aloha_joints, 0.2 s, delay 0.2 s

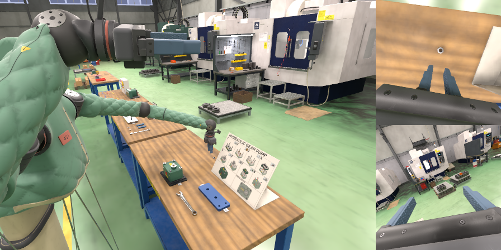R joints 49 80 0 134 57 -69 -128, 600 -457 873, 100 3 -7, 2 -99 -11, 110. L joints 60 48 -73 68 -106 77 31, 886 496 79, -1 -1 -100, 20 -98 1, 25. Torso joints 900. Base. Camera 539 -869 881, 12 91 -38, 99 -16 -5
[1.047, 0.844, -1.280, 1.195, -1.842, 1.341, 0.534, 0.23, 0.854, 1.393, -0.005, 2.333, 1.001, -1.199, -2.232, 1.00, 0.900, 0.000, 0.000, 0.000]

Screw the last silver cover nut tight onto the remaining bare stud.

[1.035, 0.762, -1.261, 1.033, -1.862, 1.304, 0.768, 0.23, 0.851, 1.395, 0.000, 2.335, 1.003, -1.198, -2.231, 1.00, 0.900, 0.000, 0.000, 0.000]
